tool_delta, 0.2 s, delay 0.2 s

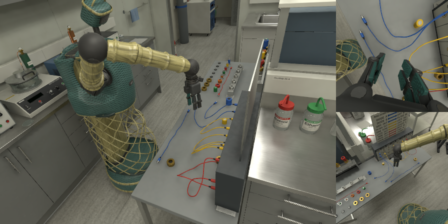R 69 698 989, 4 100 1, 45 -1 -89, 47. Camera 875, -7 60 80, 99 12 0

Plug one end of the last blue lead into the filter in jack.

R519397542502501444500
